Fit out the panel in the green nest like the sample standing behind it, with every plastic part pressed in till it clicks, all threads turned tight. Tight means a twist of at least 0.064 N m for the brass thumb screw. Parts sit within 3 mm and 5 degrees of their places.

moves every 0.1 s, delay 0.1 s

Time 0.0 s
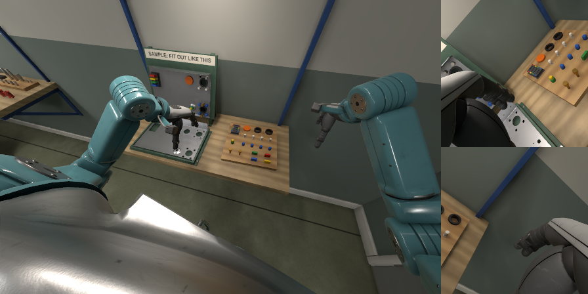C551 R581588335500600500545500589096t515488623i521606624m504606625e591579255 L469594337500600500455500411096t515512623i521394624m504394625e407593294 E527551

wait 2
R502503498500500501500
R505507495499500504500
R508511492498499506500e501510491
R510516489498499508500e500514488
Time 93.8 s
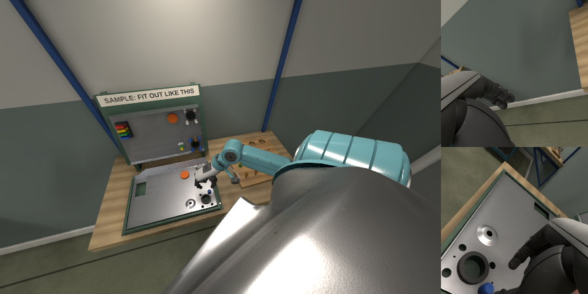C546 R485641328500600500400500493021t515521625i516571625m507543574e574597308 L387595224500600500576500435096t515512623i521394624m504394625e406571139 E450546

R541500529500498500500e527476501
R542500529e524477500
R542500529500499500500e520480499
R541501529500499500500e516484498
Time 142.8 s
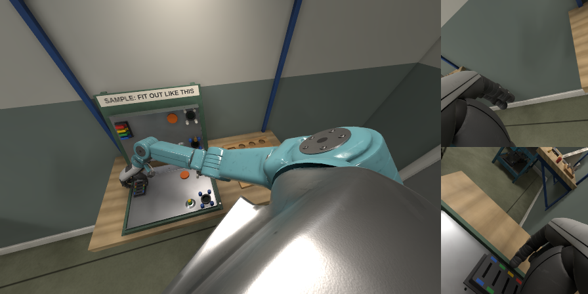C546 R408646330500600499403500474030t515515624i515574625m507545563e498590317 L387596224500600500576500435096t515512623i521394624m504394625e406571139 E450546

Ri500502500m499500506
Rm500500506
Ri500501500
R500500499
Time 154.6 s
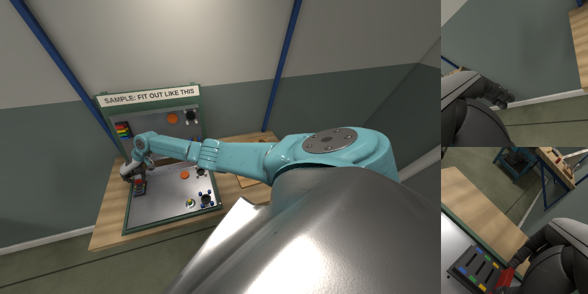C546 R407644336500600500404500472015t515527624i517569626m507545563e495585320 L387596224500600500576499435096t515512623i521394624m504394625e406571139 E450546

R500498500t500498500i500502500
R499493500500501500500
R499488500500502500500t500498500m500500501
R499491500t500498500i499499500m500499505
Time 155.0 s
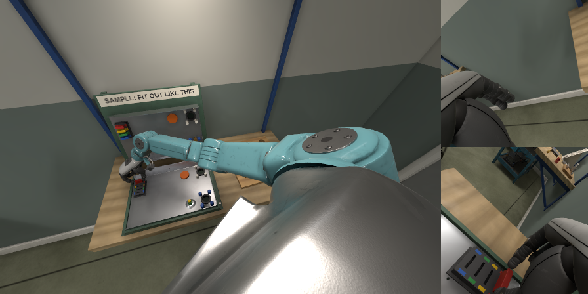C546 R407642336500600500404500473018t515525624i517571626m507545563e495585320 L387596224500600500576500435096t515512623i521394624m504394625e406571139 E450546

Rm500500506
R500499500i499499500m500500506
Ri499500500m500500506
Rm500499505
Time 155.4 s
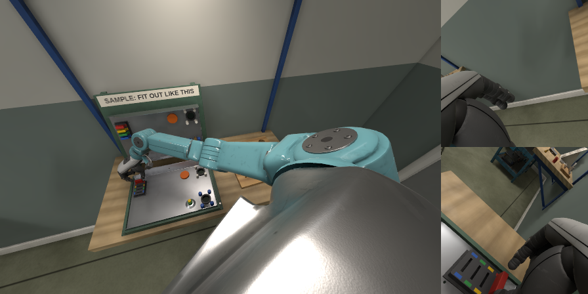C546 R407640336500600500403500474019t515524624i516570626m507544570e496585321 L387596224500600500576499435096t515512623i521394624m504394625e406571139 E450546

Rt500502500i500497500
Rt500508500i500491500
Rt500507500i500493500
Rt501508499i501492498m500500499
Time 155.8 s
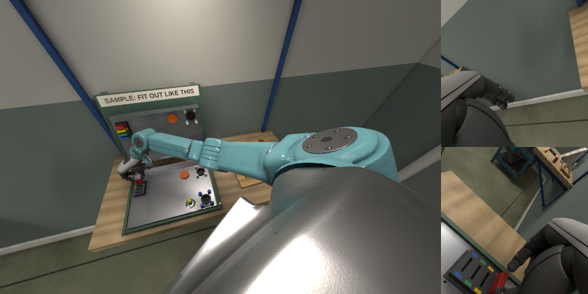C546 R407640336500600500403500474011t515528624i515565626m507543574e496585321 L387596224500600500576499435096t515512623i521394624m504394625e406571139 E450546

Rt500500501i500497500m500500501
Rt500502500i500497500
Rt500503501
Rt500507498i501494498m500500499
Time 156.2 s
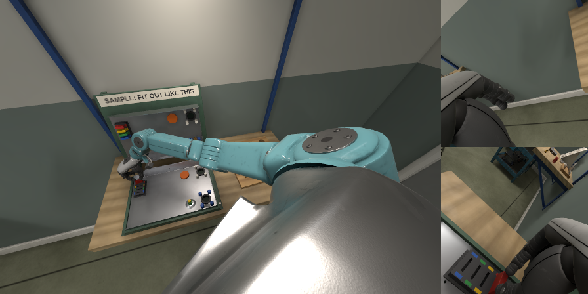C546 R407640336500600500403500474005t515532624i516560625m507543574e496585321 L387596224500600500576499435096t515512623i521394624m504394625e406571139 E450546

Rt501517494i503484494m500500497
Rt500504499i500498500m499500500
Rt501509498i501494498m500500499
Rt500502500i499500500m500500497
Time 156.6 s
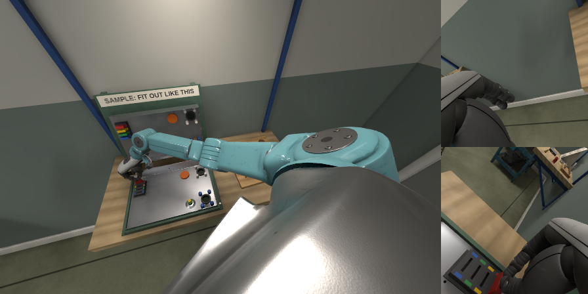C546 R407640336500600500403500474000t516540623i517553624m506543573e496585321 L387596224500600500576499435096t515512623i521394624m504394625e406571139 E450546

Rt500495502i499505502m500500501
hold
Ri499504501
hold
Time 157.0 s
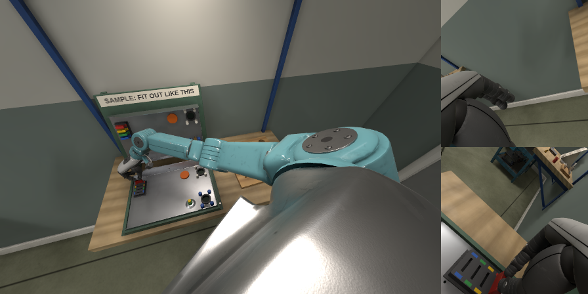C546 R407640336500600500403500474000t516536624i516557625m506543574e496585321 L387596224500600500576499435096t515512623i521394624m504394625e406571139 E450546

Ri500501500
hold
R500502500
R501505501
R501507501
R503511501
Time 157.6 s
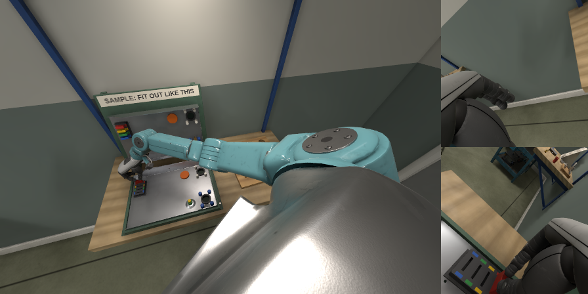C546 R407641336499600500403499474000t516536625i516558625m506543574e496585321 L387596224500600500576500435096t515512623i521394624m504394625e406571139 E450546

R505516500t499500500
R506520501
R507522502i499502501
R506520501
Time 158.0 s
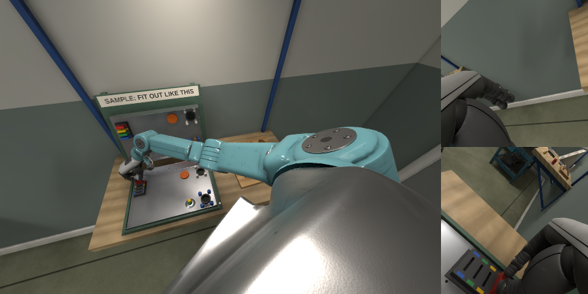C546 R406642336498600500403498474000t516537624i516557625m506543574e496586321 L387596224500600500576500435096t515512623i521394624m504394625e406571139 E450546

Rt498496501i499502501
Ri499503501
Rt498495501i499504501
Rt498494501
R505517501t498490501i498509501
R502508501t498482501i498516501
R502498501t498474500i498524500
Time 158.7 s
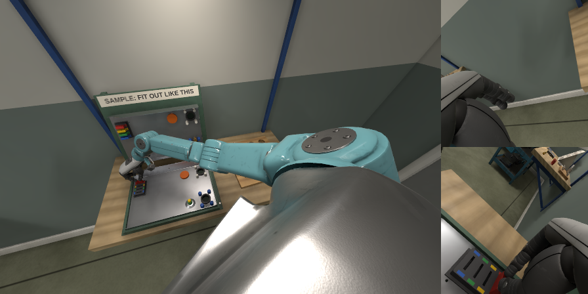C546 R406642336498600500403498474000t516538623i516556625m506543574e496586321 L387596224500600500576500435096t515512623i521394624m504394625e406571139 E450546

R507489502t499474500i499529500
R518484503t501492500i500515499
R536489504t501502500i501500500
R549496506t501506501i500493501
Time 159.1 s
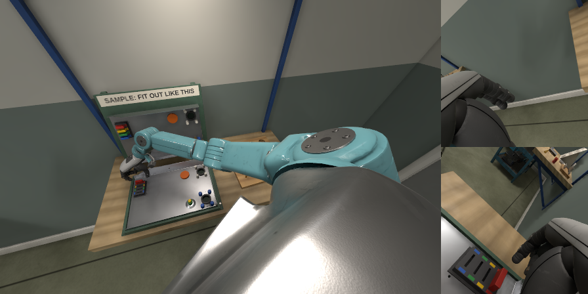C546 R411638336500600500403500474037t514512624i515583625m506543574e501587323 L387596224501600500576499435096t515512623i521394624m504394625e406571139 E450546

R553500507
R554501507499499500500i500496500
R554500507i500498500
R554500507
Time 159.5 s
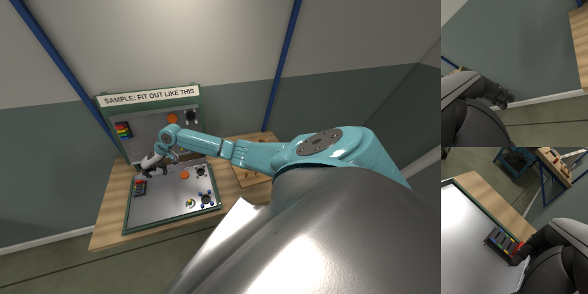C546 R436638339499600500404499474027t515518625i515576625m506543574e530593329 L387596224501600500576499435096t515512623i521394624m504394625e406571139 E450546

R553501507500499499500
R553501507
R553500507
R553500507
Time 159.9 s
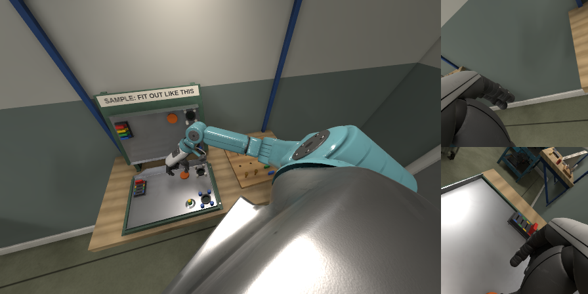C546 R459638342500600500404500473027t515518625i515576625m506543574e552590330 L387596224501600500576499435096t515512623i521394624m504394625e406571139 E450546

R553500507
R553501507499499500500
R554501507
R553501507
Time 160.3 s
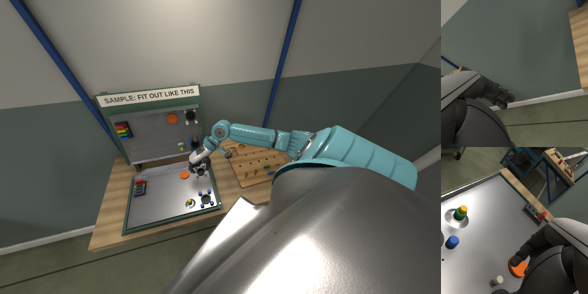C546 R479638345500600500404500472027t515518625i515576625m506543574e568582330 L387596224501600500576499435096t515512623i521394624m504394625e406571139 E450546

R551500507500499499500
R549500506
R548501506e528478486
R548502505e526496476
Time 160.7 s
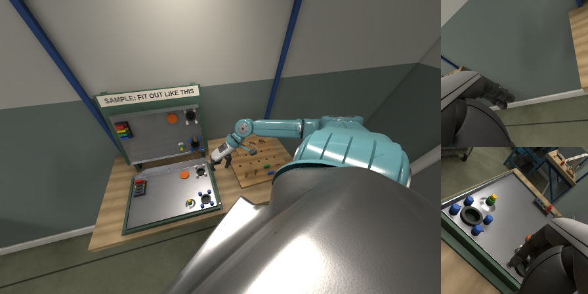C546 R503637348500600500404500471027t515518625i515576625m506543574e587565326 L387596224501600500576499435096t515512623i521394624m504394625e406571139 E450546

R551501506
R554500507500499499500
R555501507
R555502506
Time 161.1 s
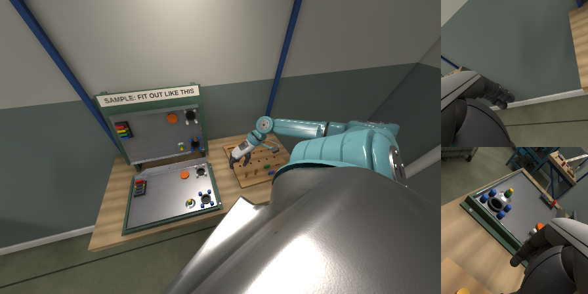C546 R522637351499600500404499471027t515518625i515576625m506543574e595566316 L387596224501600500576499435096t515512623i521394624m504394625e406571139 E450546

R555501506e511511472
R555501506e508510476
R554502507e504511481
R554502506499499499500e502508486
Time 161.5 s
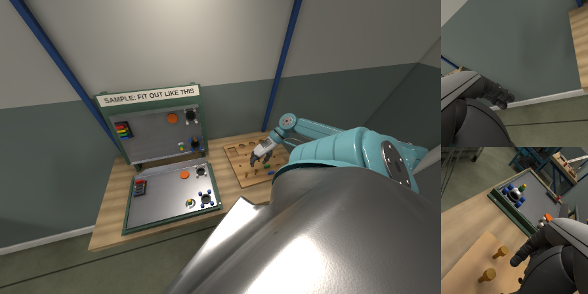C546 R549637354499600500405499470027t515518625i515576625m506543574e600570303 L387595224500600500576500435096t515512623i521394624m504394625e406571139 E450546

R554502506
R553502506
R541508504
R526515502500500499500
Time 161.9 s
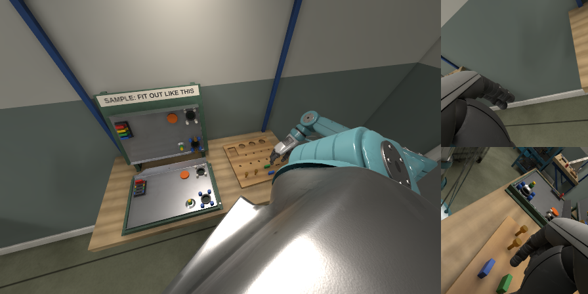C546 R569637357499600500405499469027t515518625i515576625m506543574e601571301 L387595224500600500576500435096t515512623i521394624m504394625e406571139 E450546

R512514500
hold
hold
R500500500
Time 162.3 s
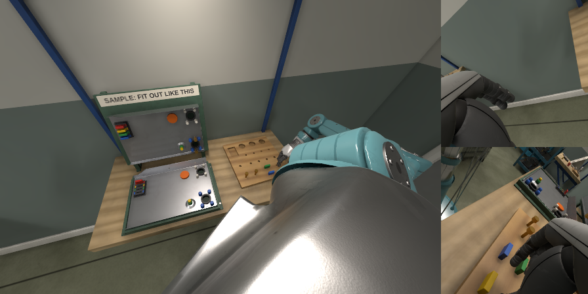C546 R576641357500600500405500469027t515518625i515576625m506543574e600572302 L387596224500600500576499435096t515512623i521394624m504394625e406571139 E450546

R500501500t500502500i500498500
R501508497500499500500t500505500i500495500
R502517493t500505500i500495500
R502518494500499500500t500505500i500495500
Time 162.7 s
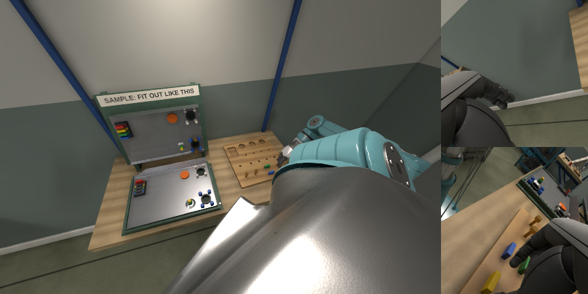C546 R576644356500600500405500469023t515521625i515573625m506543574e600572302 L387596224500600500576499435096t515512623i521394624m504394625e406571139 E450546

R501512498t500505500i500495500
R500506500t500505500i500495500
Rt500505500i500495500
Rt500501500i500499500
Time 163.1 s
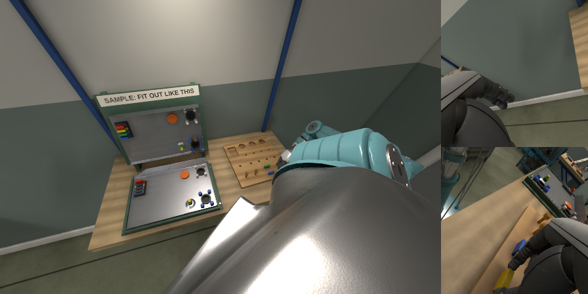C546 R576648355500600500405500468015t515526625i515568626m506543574e599575302 L387596224500600500576499435096t515512623i521394624m504394625e406571139 E450546

Rt500505499i500495499m500500499
Rt500510497i501490497m500500497
R500500500t501514496i502486496
R500494500m500500497
R500486500t501514496i502487496m500500497
R498475500m500500497
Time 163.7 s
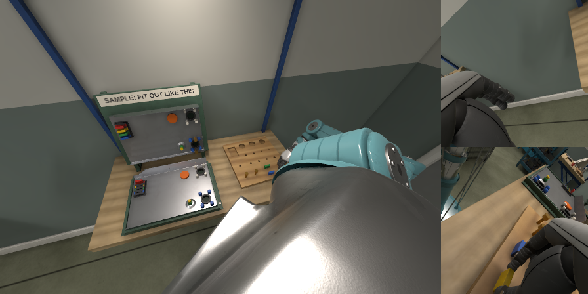C546 R576646355500600500405500468012t515528624i515566625m506544570e599574301 L387596224500600500576499435096t515512623i521394624m504394625e406571139 E450546

R495466499m500500497e507492492
R481471497e504499491
R463482494m500500497
R452492494500501500500
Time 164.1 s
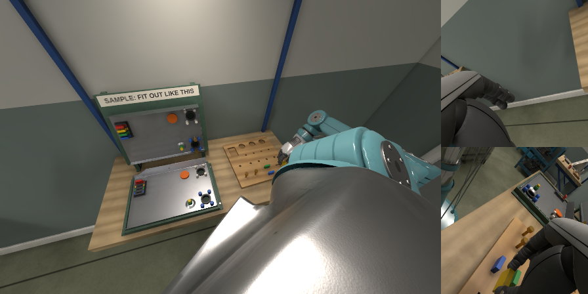C546 R571635354500600500405500468012t515528624i515566625m506544567e601572298 L387596224500600500576499435096t515512623i521394624m504394625e406571139 E450546

R449498493m500500497
R448500493
R448500493
R448500493500501501500m500501499
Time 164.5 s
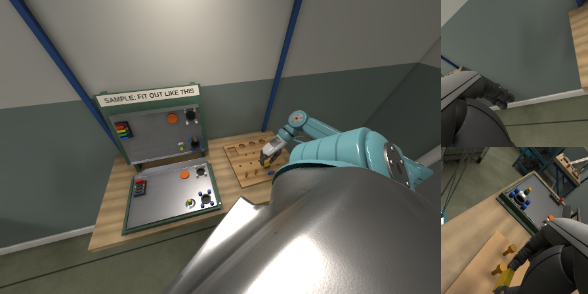C546 R549633351501600500405501469012t515528624i515566625m506544564e600574299 L387595224500600500576499435096t515512623i521394624m504394625e406571139 E450546

R448500493e491502517
R448500492
R448500493
R448500493
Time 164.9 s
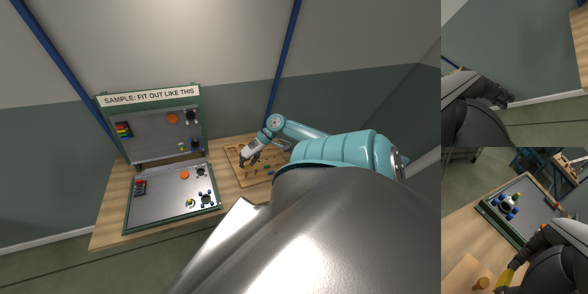C546 R523634348500600500405501470013t515528624i515566625m506545563e594576309 L387596224500600500576499435096t515512623i521394624m504394625e406571139 E450546

R448500493500501501500
R448500493
R448500494500501500500
R448500494
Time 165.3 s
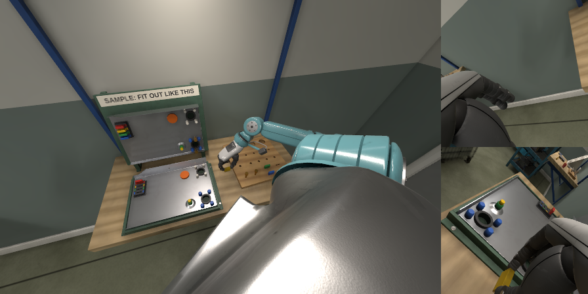C546 R501634345501600500404501471013t515528624i515566625m506545563e584578320 L387596224500600500576499435096t515512623i521394624m504394625e406571139 E450546

R448500493
R448500493500501501500
R448500493e456527506
R448500493e453525503
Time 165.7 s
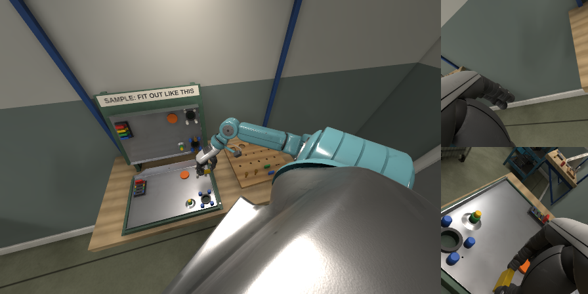C546 R481634342501600500404501472013t515528624i515566625m506545563e572585326 L387596224500600500576499435096t515512623i521394624m504394625e406571139 E450546

R448500493
R448500493
R448500493500501501500
R448499493
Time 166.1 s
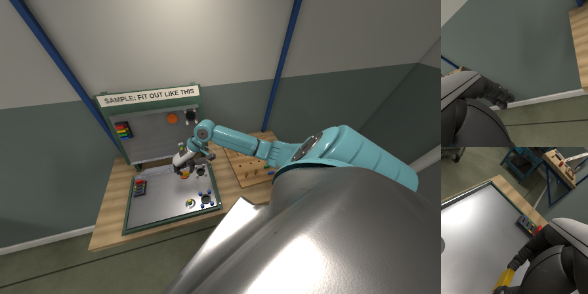C546 R459634339501600500404501472013t515528624i515566625m506545563e550594327 L387596224500600500576499435096t515512623i521394624m504394625e406571139 E450546

R448499492
R449500492500501500500
R449500493
R448500493
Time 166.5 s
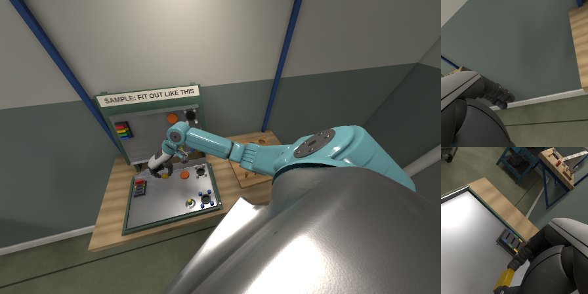C546 R436634336501600499404501473013t515528624i515566625m506545563e529596326 L387596224500600500576499435096t515512623i521394624m504394625e406571139 E450546

R448500492501501501500
R449500492
R452502493
R467510496
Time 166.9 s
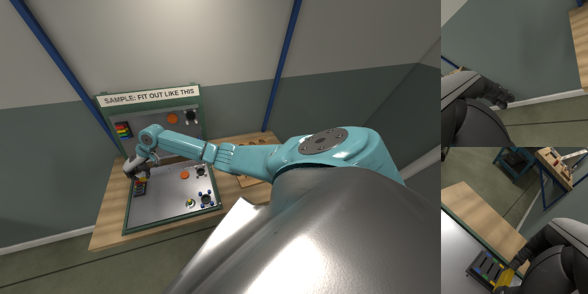C546 R414634332500600500403500474013t515528624i515566625m506545563e507592322 L387596224500600500576500435096t515512623i521394624m504394625e406571139 E450546

R486519499
R498516500
R501507500
hold
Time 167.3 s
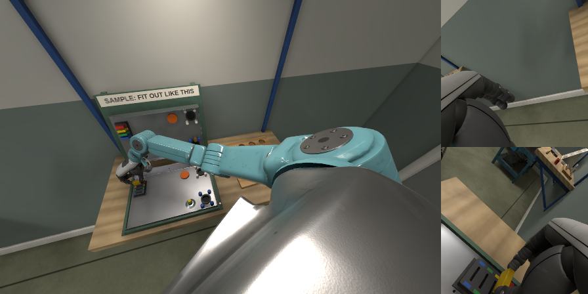C546 R408640332500600500403500474013t515528624i515566625m506545563e498589319 L387596224500600500576500435096t515512623i521394624m504394625e406571139 E450546

hold
R500504501
R501508502500501500500
R500508501
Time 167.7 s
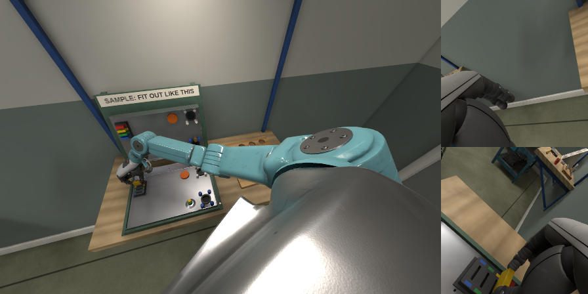C546 R408642332500600500403500475013t515528624i515566625m506545563e498589318 L387596224500600500576499435096t515512623i521394624m504394625e406571139 E450546

R500506500
hold
R500503500
hold
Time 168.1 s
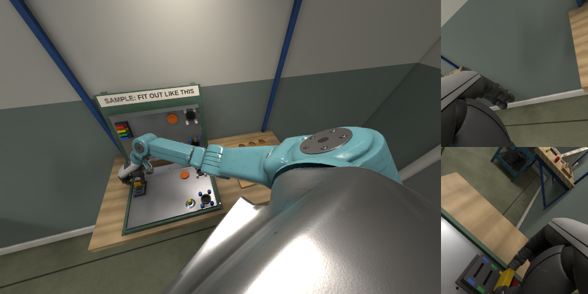C546 R408643332500600500403500475013t515528624i515566625m506545563e497589318 L387596224500600500576500435096t515512623i521394624m504394625e406571139 E450546

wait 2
Rt503521494i503479494
R501503500t504529489i505472489
R501505500i505471489
R501507500t503529489
